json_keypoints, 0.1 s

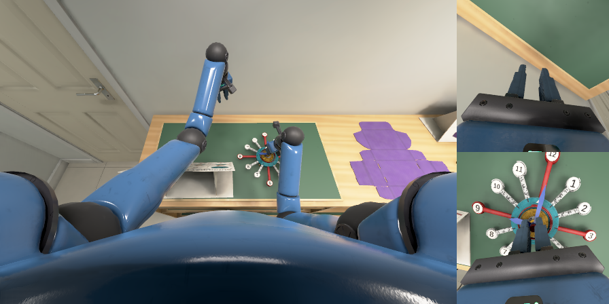R 471 -211 109, 27 11 -96, 39 -92 0, 14. L 680 30 258, 15 -5 -99, -41 91 -10, 28. Base. Head 0 62. Camera 94 0 789, 47 0 -88, 0 -100 0
{"right": {"points": [438.1, -224.6, 223.4, 464.0, -195.5, 108.7, 477.1, -226.6, 108.7]}, "left": {"points": [662.8, 35.1, 376.7, 670.7, 51.1, 255.7, 690.2, 8.0, 260.6]}, "base": [0.0, 0.0, 0.000], "head": [0.000, 1.078]}

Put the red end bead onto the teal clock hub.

{"right": {"points": [438.3, -224.7, 222.8, 467.0, -201.9, 108.1, 474.8, -220.3, 108.1]}, "left": {"points": [663.2, 35.1, 376.3, 671.1, 51.1, 255.3, 690.6, 8.0, 260.2]}, "base": [0.1, 0.1, 0.000]}
